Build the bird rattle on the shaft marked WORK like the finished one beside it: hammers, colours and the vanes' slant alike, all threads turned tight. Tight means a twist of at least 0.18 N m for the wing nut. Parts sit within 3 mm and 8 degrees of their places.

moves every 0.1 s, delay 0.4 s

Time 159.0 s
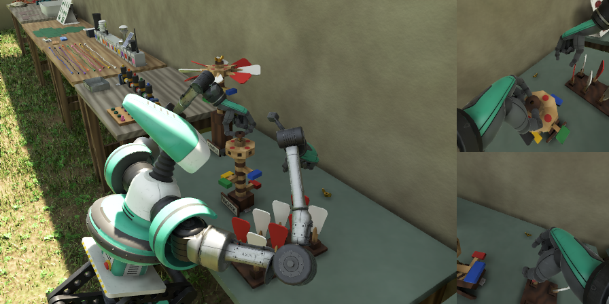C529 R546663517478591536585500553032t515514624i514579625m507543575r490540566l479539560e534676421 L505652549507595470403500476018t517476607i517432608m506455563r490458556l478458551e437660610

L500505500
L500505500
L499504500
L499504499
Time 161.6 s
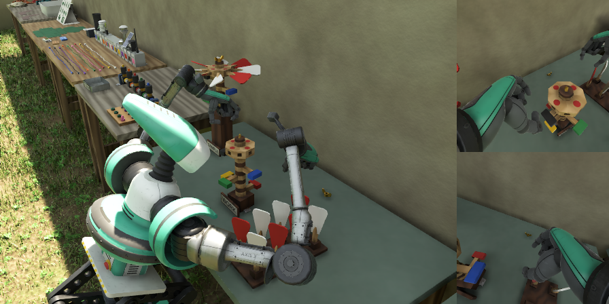C529 R546663518478591536585500553032t515514624i514579625m507543575r490540566l479539560e534676421 L491650572521591463409504459024t516481607i516426608m506457571r490460562l478460556e416667618

L500500500
hold
R500499500 L500499500
R498493499e500497501 L498493499501500500500e504497500
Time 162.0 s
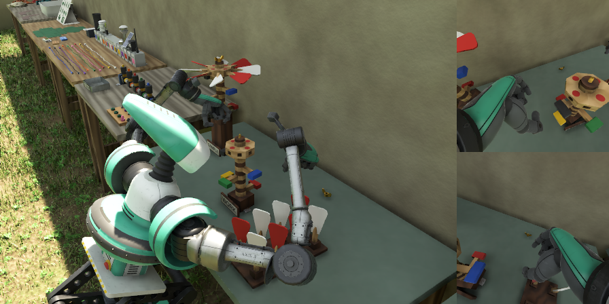C529 R546663517478591536585500553032t515514624i514579625m507543575r490540566l479539560e534676421 L486656580523590463415500447025t516481607i516425608m506456574r490459565l478460558e402671619

R497485498501500499500e498490502 L497485498e505492498
R497476498e495483502 L497477498e505485497
R498471498e493476501 L497472498501500499500e503479495
R498470499e493473502 L498471498e503478495
R500474500e493473500 L500474500e501477494
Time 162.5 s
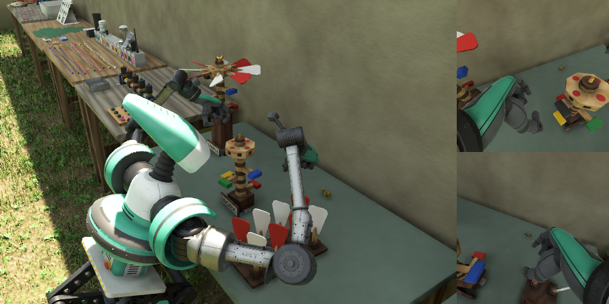C529 R546663517478591536585500553032t515514624i514579625m507543575r490540566l479539560e534675422 L486655580523590464415500447025t516481607i516425608m506456574r490459566l479460559e403671619

R501478500e493474498 L501477501e498478494
R501481500e493477497 L501480500e497480495
R500483500e493479497 L501483500e497482495
R500482500e493479498 L501483500e497482495
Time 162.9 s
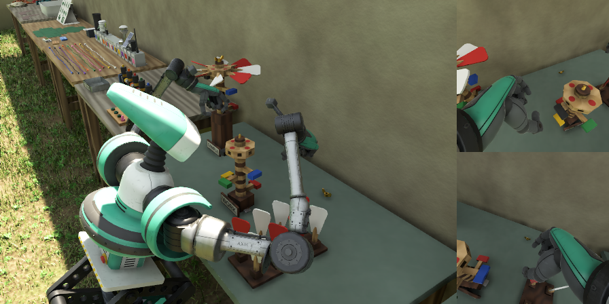C529 R545650517478590537585499553032t515514624i514579625m507543575r490540566l479539560e531666423 L484643579524591465415502447025t516481607i516425608m506456574r490459566l479460559e405663617

R501481501e493478498 L501481500e498482495
R501482501e493478499 L501482500499500500500e499482495
R502486501e494480498 L501485501499500501500e498485495
R502492501499500501500e493483497 L502491502e497488495
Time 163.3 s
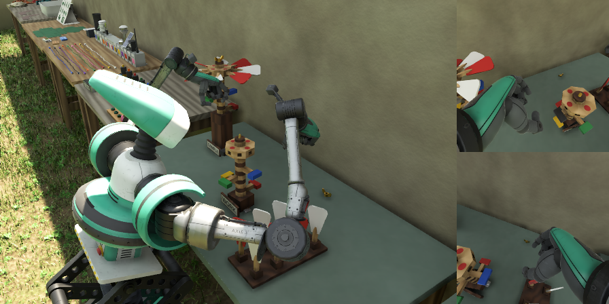C529 R545641517478591537585499553032t515514624i514579625m507543575r490540566l479539560e528656422 L485634580523591465415501447025t516481607i516425608m506456574r490459566l479460559e404654614

R502499501e496492499 L502498502e500497497
hold
hold
hold
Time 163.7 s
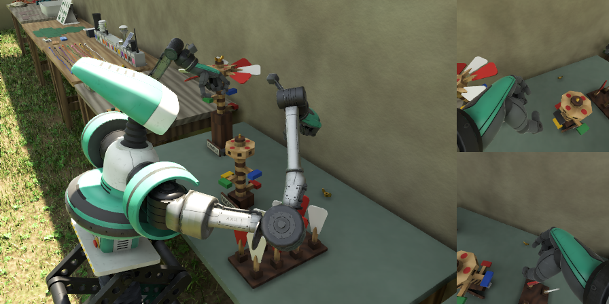C529 R546634517478591537585499553032t515514624i514579625m507543575r490540566l479539560e526646421 L485626580523590464415500447025t516481607i516425608m506456574r490459566l479460559e403646612

hold
R487491509495500493500t500503500i500497500 L502512501
R476485521488499486500t500505500i500495500 L506529504
R470484530483498480500t500505500 L509546508
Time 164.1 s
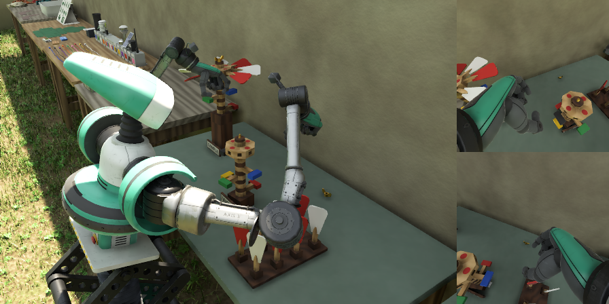C529 R546634517477591536585500553032t515514624i514579625m507543575r490540566l479539560e524645421 L486626580522591464415500447025t516481607i516425608m506456574r490459566l479460559e403646611

R471488534480498477500t500504500i501495500 L510554510
R475497535478499476500t500504500i501495500e496457549 L512558508
R483507535479500477500t500504500i500496500e490454540 L512558507
R497523535482500481500t500502500e489463532 L512558507
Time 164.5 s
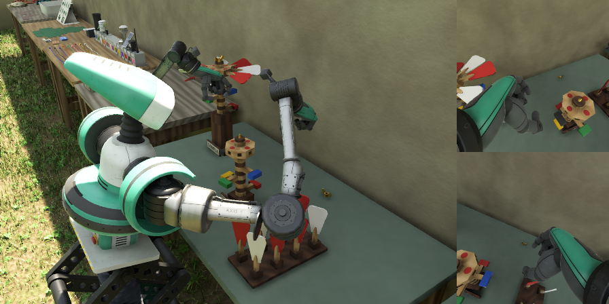C529 R541631523489596525584496554027t515517624i515576625m507543575r490540566l479539560e527637433 L488635581522591464415500447025t516481607i516425608m506456574r490459566l479460559e398651611

R511538534487500488500t501509498i501491498m500500498r500500498l500501498e492487529 L513559508e490509496
R523548529494501496500t500501500i500498500m499500500r500500499l500501500 L513559509e491516495
R531551522499501502500i500501500 L513555509e494518494
R535551515503501506500m500500501r500500501l500500501 L510544506
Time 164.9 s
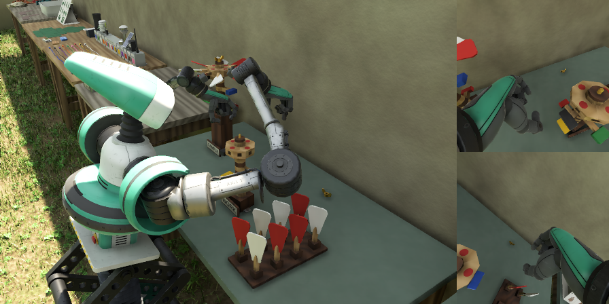C529 R534630535518598496581487558021t515521624i515571625m507543575r490540566l479539560e526624448 L493657585522591464415500447025t516481607i516425608m506456574r490459566l479460559e391657610

R536551511505500508500 L506532503
R537551509506500508500 L503516502
R539551508506501508500
R540551507506501508500
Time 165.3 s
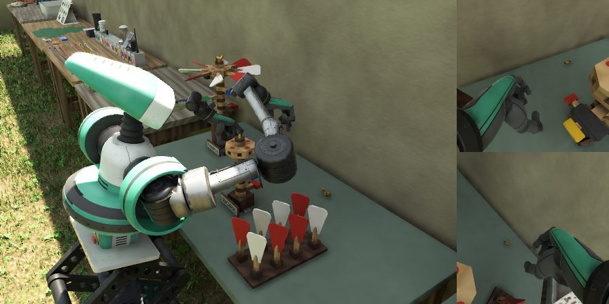C529 R543648547527595483580488558016t516525624i515568625m506543574r490540565l479540559e525624458 L498682588522591464415500447025t516481607i516425608m506456574r490459566l479460559e386664608

R540551506505501507500 L500499499
R541550504505501507500
R541550503505500506500
R541549503505500506500
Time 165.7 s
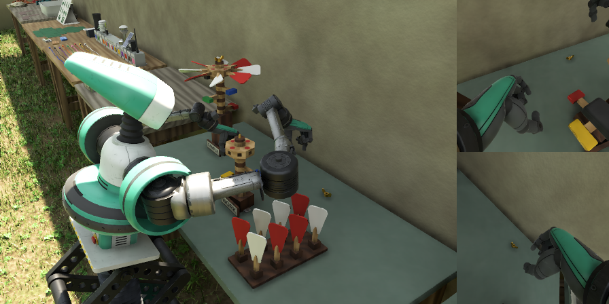C529 R558670551516598489582493557018t515523624i515570625m507543574r490540566l478540560e527635457 L500690589522591464415500447025t516481607i516425608m506456574r490459566l479460559e386667607

R539547503505501505500
R532539501504501504500
R523529500503501502500
R512515500
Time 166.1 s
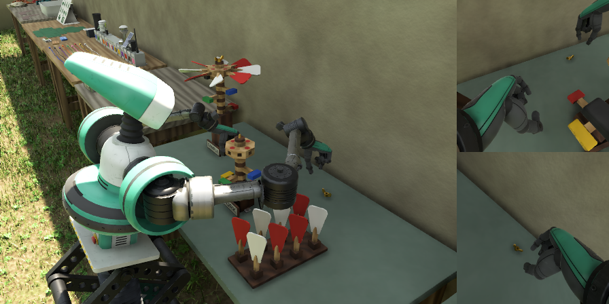C529 R575691554507600494583498556019t515523624i515570625m507543574r490540566l478540560e527645460 L500690589522591464415500447025t516481607i516425608m506456574r490459566l479460559e386667607

R504506499
R501501499501500500500
hold
R500500499
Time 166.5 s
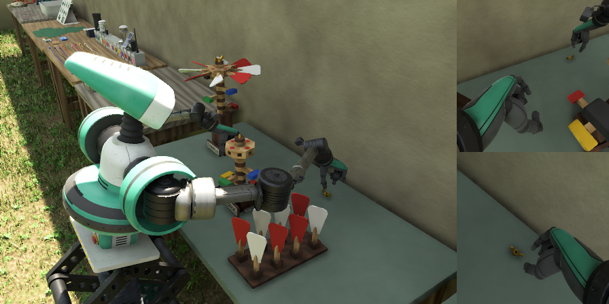C529 R589708555501600499583500555019t515523624i515570625m507543574r490540566l478540560e524653468 L500690589522591464415500447025t516481607i516425608m506456574r490459566l479460559e386667607

R499501501
R497506506500502501500
R495512512500503501500
R495516514501503500500
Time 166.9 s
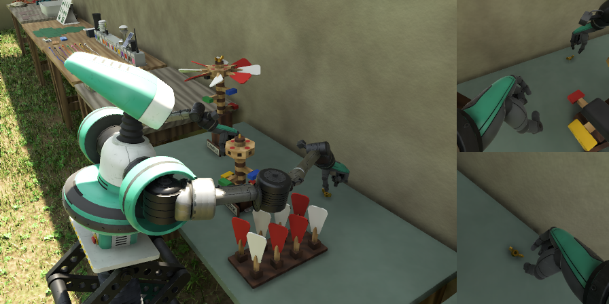C529 R589708555501600500583499555019t515523624i515570625m507543574r490540566l478540560e524653468 L500690589523591464415500447025t516481607i516425608m506456574r490459566l479460559e386667607

R496518512501502500500
R497517507500502500500
R499514503
R500508500
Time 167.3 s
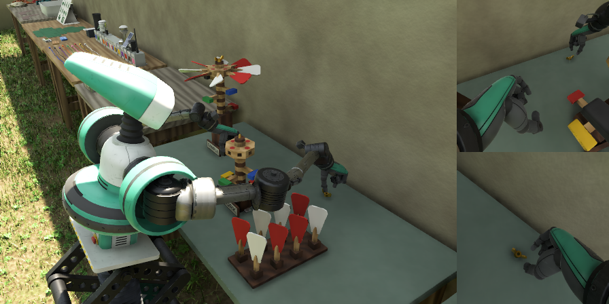C529 R588711557500600500585500553019t515523624i515570625m507543574r490540566l478540560e522654472 L500690589522591464415500447025t516481607i516425608m506456574r490459566l479460559e386667607

hold
hold
hold
hold
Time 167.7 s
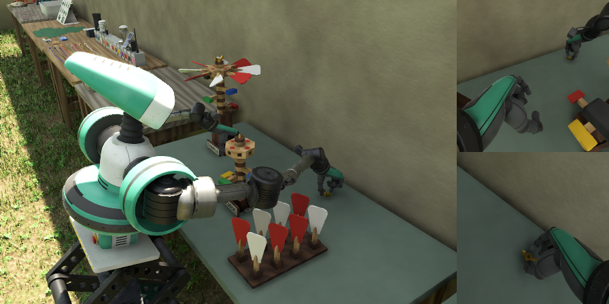C529 R587718561500600500586500551019t515523624i515570625m507543574r490540566l478540560e519657478 L500690589522591464415500447025t516481607i516425608m506456574r490459566l479460559e386667607

hold
hold
R500499500
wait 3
R500501500
R500503500
R499504500
R499504500
R500499500
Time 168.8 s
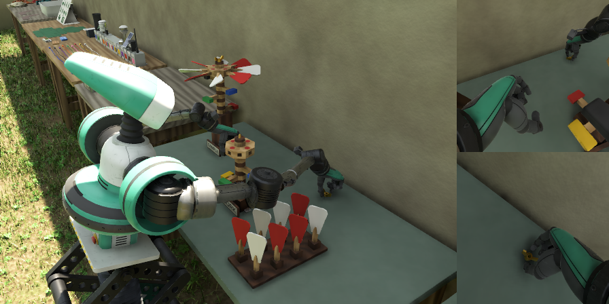C529 R587719561500600500586500551019t515523624i515570625m507543574r490540566l478540560e519658478 L500690589522591464415500447025t516481607i516425608m506456574r490459566l479460559e386667607

hold
hold
hold
hold
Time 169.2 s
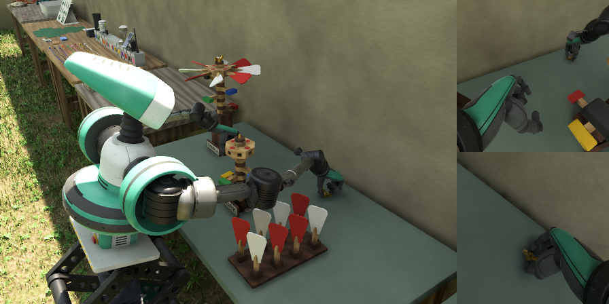C529 R587720561500600500586500551019t515523624i515570625m507543574r490540566l478540560e519658478 L500690589523591464415500447025t516481607i516425608m506456574r490459566l479460559e386667607

hold
R500500499t500501500
Rt500506500i500496500
hold
Ri500496500
Rt500504500i500496500
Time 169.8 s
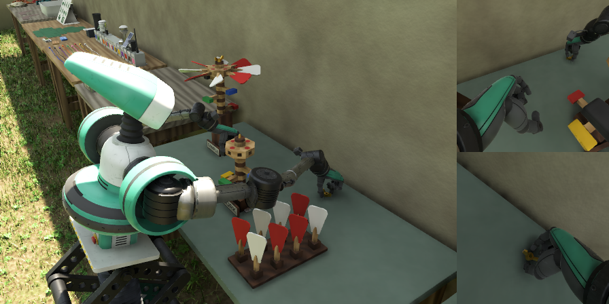C529 R587720561500600500586500551019t515523624i515570625m507543574r490540566l478540560e519658478 L500690589523591464415500447025t516481607i516425608m506456574r490459566l479460559e386667607

Rt500504500i500496500
Ri500496500
Rt499504500i500495500
Rt499504500i500495500
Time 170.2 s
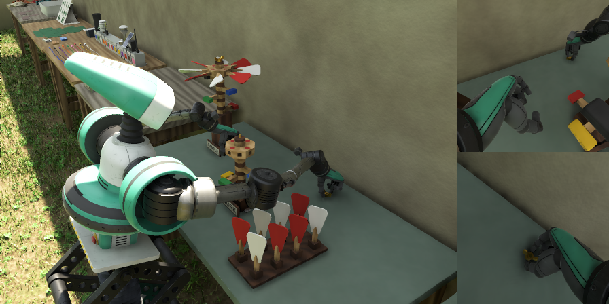C529 R587720561500600500586500551011t515529624i515567625m507543574r490540566l478540560e519658478 L500690589523591464415500447025t516481607i516425608m506456574r490459566l479460559e386667607

Rt500501500i500499500
Rt501505498i501495498m500500499r500500499l501500499
Rt502509497i502491497m500500497r500500497l501500498
Rt502511496i502489496l501500497
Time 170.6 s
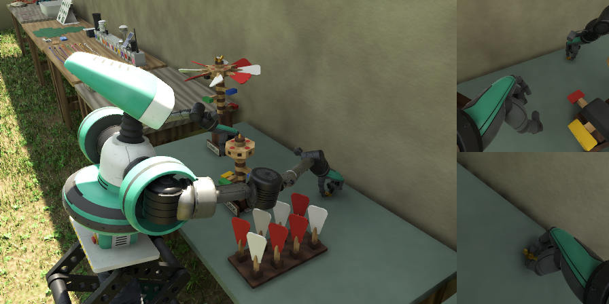C529 R587720561500600500586500551006t515532624i515563626m507543574r490540566l478540560e519658478 L500690589523591464415500447025t516481607i516425608m506456574r490459566l479460559e386667607

Rm500500497r500500497
Rt501507498i501493498m500500497r500500497l501500498
Rt500504499i500496499m500500497r500500497l500500498
Rm500500497r500500497l500500498
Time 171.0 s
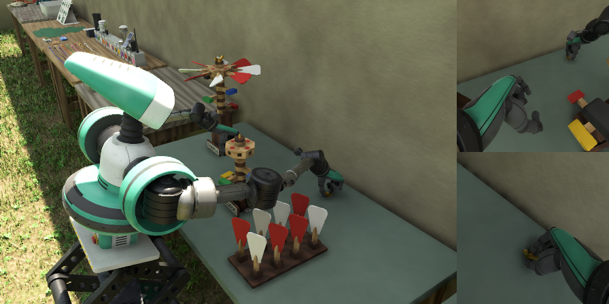C529 R587720561500600500586500551004t515533624i516562625m507544573r490540565l479540559e519658478 L500690589522591464415500447025t516481607i516425608m506456574r490459566l479460559e386667607

Rm500500497r500501498l500501498
hold
hold
R498492500500499500500
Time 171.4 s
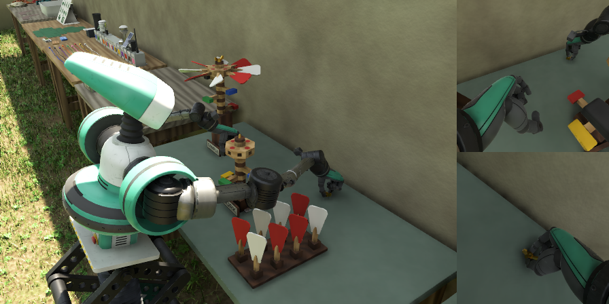C529 R587720561500600500586500551004t516533624i516562625m507544569r490540561l479540555e519658478 L500690589523591464415500447025t516481607i516425608m506456574r490459566l479460559e386667607

R494480499
R485466498499497501500
R475456496498495502500
R468451495498493503500t501507498i501494498r500501499
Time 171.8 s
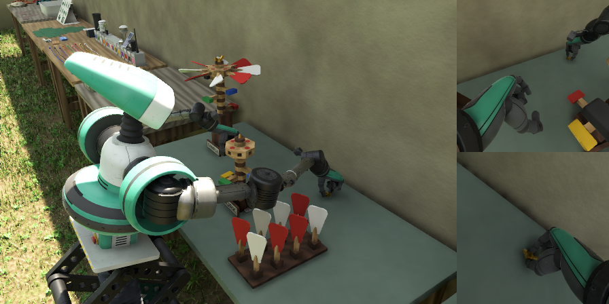C529 R587720561500600500586500551005t515533624i515562625m507544567r490541560l479541554e519658478 L500690589523591464415500447025t516481607i516425608m506456574r490459566l479460559e386667607

R464450494498492503500t501508498i501493498m500501498l500500499
R462450494497490503500t501509498i501492498r500501498l500501498
R461451494497489504500t501510497i502491497m500501497r499501498
R460452493498489504500t501510497i502489497r499501498l500501498
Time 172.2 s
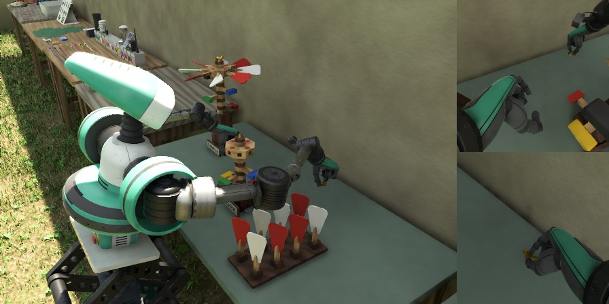C529 R578702559498600499582502557005t515533624i515562625m507544567r490541559l479541554e525650467 L500690589523591464415500447025t516481607i516425608m506456574r490459566l479460559e386667607

R459453492498489504500
R458454492498488504500r500501499
R457456492498487503500t501510497m500500499r500501499
R455457491499486502500
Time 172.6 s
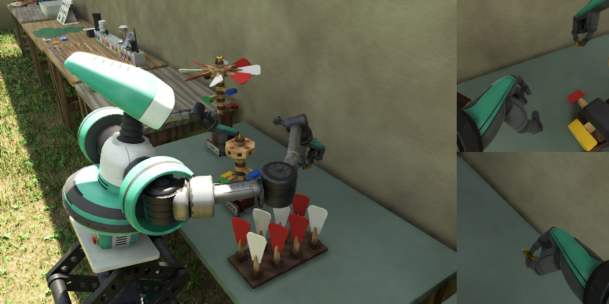C529 R561682557495600495573507568004t516534624i516561625m507545564r490542557l478542552e527642459 L500690589523591464415500447025t516481607i516425608m506456574r490459566l479460559e386667607

R453459491500486502500
R452461490501486502500
R450463490503486501500
R448467490504486499500
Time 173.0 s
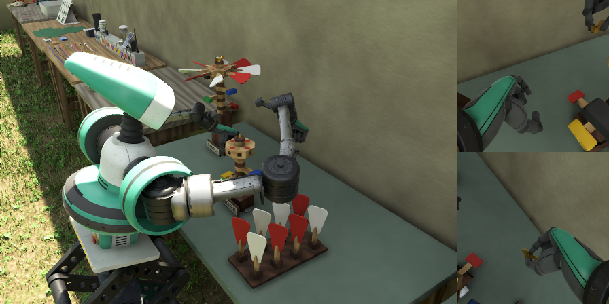C529 R545666554493599492561511579004t516534624i516561625m507545563r490543556l478542551e527636456 L500690589522591464415500447025t516481607i516425608m506456574r490459566l479460559e386667607

R446472490504486497500
R451482492504488497500
R460493495504491497500
R475500498503494498500
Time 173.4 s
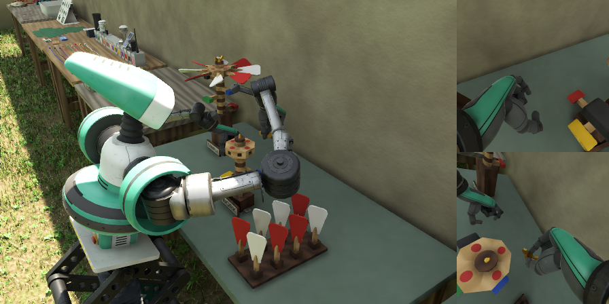C529 R524650551494600494544508590004t516534624i516561625m507545563r490543556l478542551e527631453 L500690589522591464415500447025t516481607i516425608m506456574r490459566l479460559e386667607

Rt501506498i501493498
Ri500494498
R500500500t500504499i500496499m500500502r500499501l500499501
Rm500499503r500499502l501499502
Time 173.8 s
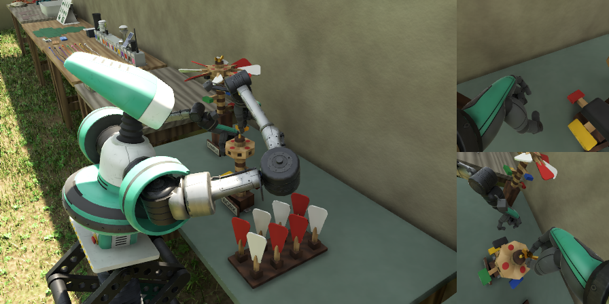C529 R506644548500600499530501596004t516534624i516561625m507545563r490543556l478542551e527628451 L500690589523591464415500447025t516481607i516425608m506456574r490459566l479460559e386667607

R500501500
R501502501m499500502r500500502
R501504501
R501505501
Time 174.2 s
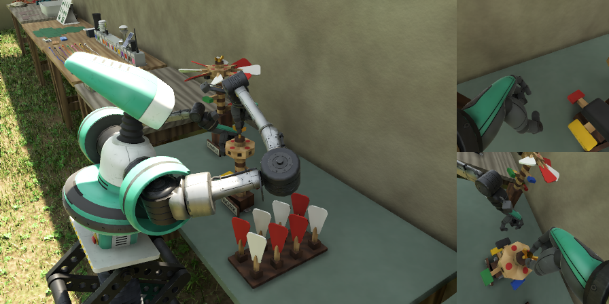C529 R505644548500600500528500596005t516534624i515562625m507545563r490543557l478541551e527628451 L500690589522591464415500447025t516481607i516425608m506456574r490459566l479460559e386667607

R501505500
R500504500
R500504500
R500505500
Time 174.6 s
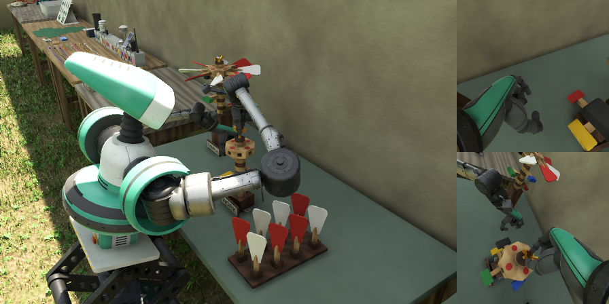C529 R505646549500600500528500596005t515533624i515562625m506544566r490542559l479541553e527629451 L500690589523591464415500447025t516481607i516425608m506456574r490459566l479460559e386667607

R500505500
R500505500
R500503500t501504499m500500501l500500501
R500498500
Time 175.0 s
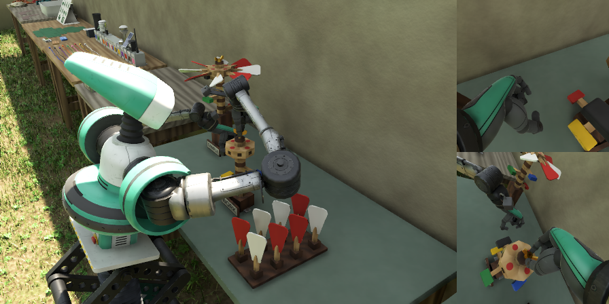C529 R505648549500600500528500596005t515534624i515562625m506544566r490542559l479541553e527630451 L500690589523591464415500447025t516481607i516425608m506456574r490459566l479460559e386667607

R499497500
hold
hold
Rr500499500
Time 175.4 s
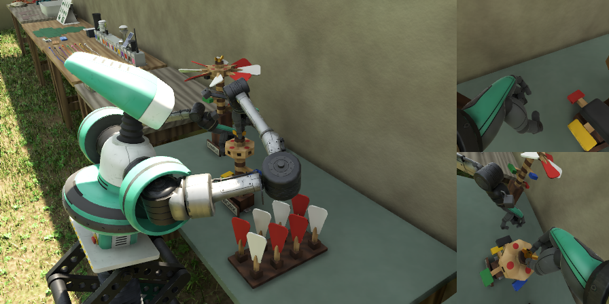C529 R505649549500600500528500596003t515534624i516561625m506544566r490542559l479541554e527631451 L500690589523591464415500447025t516481607i516425608m506456574r490459566l479460559e386667607

hold
R500499500500508500500
R499500499500528500500
R498500499500545500500
R498500499500552500500t501505499i501496499
R498499500500545500500t501503499i500497499e487474527
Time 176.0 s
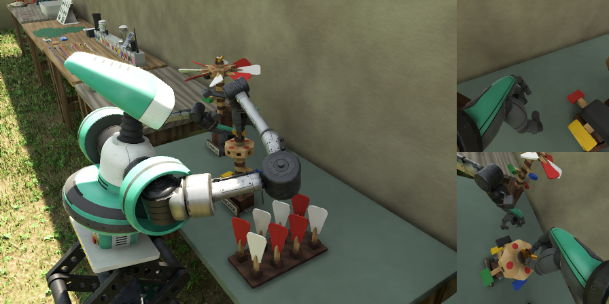C529 R505649549500600500530500596003t516535624i516560625m506544566r490541559l478541554e527630451 L500690589522591464415500447025t516481607i516425608m506456574r490459566l479460559e386667607

R499499500500526499500t502500500i499500500
Rt502498500i500502500
Rt502498500i500503500
Rt502497500i500503500
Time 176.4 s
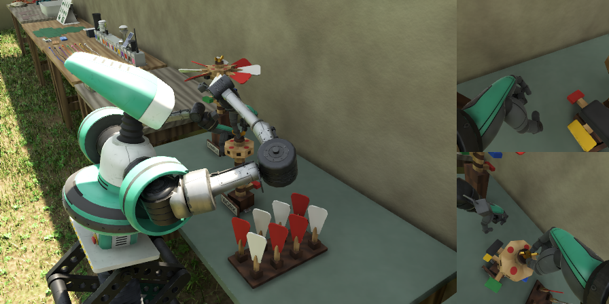C529 R505649548499600500580500560001t514535624i516559625m506544566r490541559l478541554e524621460 L500690589522591464415500447025t516481607i516425608m506456574r490459566l479460559e386667607

Rt501497500i499503500
Rt500492500i499508500m500500502r500500502l500500501
Rt500487500i499513500m500499504r500498503l501498503
Rt500486500i500513500r500498503
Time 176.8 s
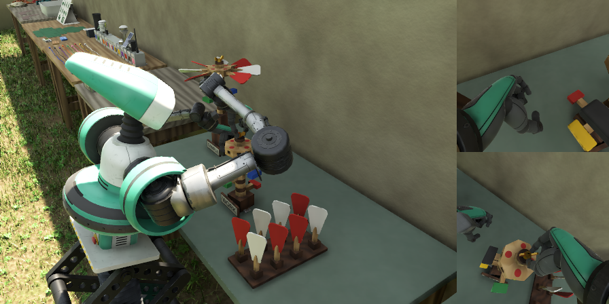C529 R505649548500600500588499548005t514533624i516561625m506544567r490541559l478541554e523619462 L500690589522591464415500447025t516481607i516425608m506456574r490459566l479460559e386667607

Rm500499504r500499503l500499504
Ri500504500m500500504l500500502
Rr500500502l500500502
Rr500500502
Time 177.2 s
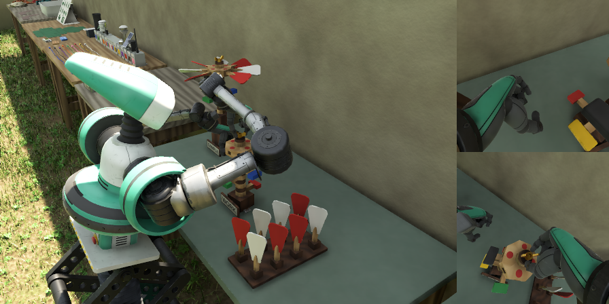C529 R505649549500600500588500548016t515526624i515569625m506544568r490541561l478540555e523619462 L500690589523591464415500447025t516481607i516425608m506456574r490459566l479460559e386667607

Rt500499501
R499499500
R497498499e498494499
R496498499e497490497
